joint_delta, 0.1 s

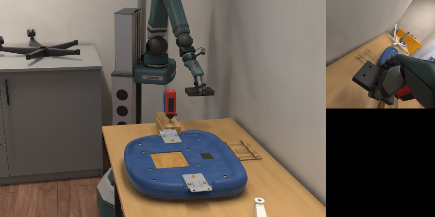R joints 56 3 139 0 15, 318 -342 205, 15 5 -99, 38 -93 1, 64, tips 15 8 125, 21 86 126, 4 87 125. Torso joints 560. Base. Camera 424 -2224 787, -13 93 -34, 99 15 3

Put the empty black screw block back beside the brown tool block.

R497578517405499485t503527497i499484499m500490499
